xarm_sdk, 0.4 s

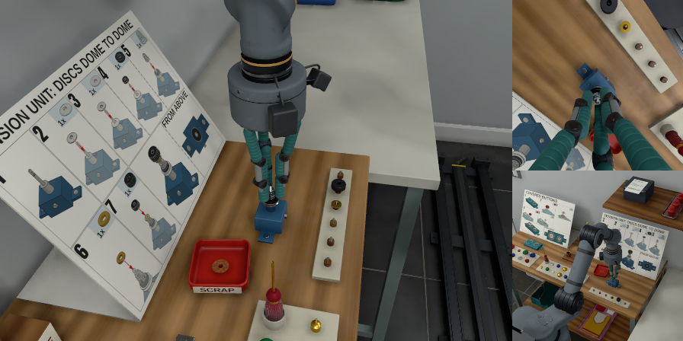R 610 -48 73, 0 0 -100, -100 0 0, 14. Camera 494 448 529, 21 -74 -63, -97 -23 -4
arm.set_servo_cartesian([610.0, -47.6, 73.3, -180.0, 0.0, -90.0])
arm.set_gripper_position(92)

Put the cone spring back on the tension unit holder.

arm.set_servo_cartesian([609.9, -47.6, 70.2, -179.9, 0.0, -89.9])
arm.set_gripper_position(57)
